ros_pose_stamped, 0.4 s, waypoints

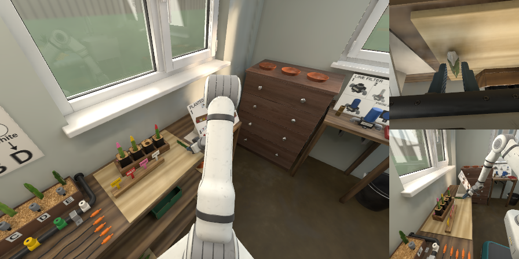R 557 -276 32, 70 17 -69, -22 97 1, 24. Camera -7 100 730, 63 -45 -64, -59 -81 0
pose: {position: {x: 0.5574, y: -0.2761, z: 0.0323}, orientation: {x: -0.103, y: 0.915, z: 0.047, w: 0.388}}
gripper: {position: 0.0242}

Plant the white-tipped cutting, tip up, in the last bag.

pose: {position: {x: 0.5577, y: -0.2761, z: 0.0329}, orientation: {x: -0.103, y: 0.915, z: 0.047, w: 0.388}}
gripper: {position: 0.0002}
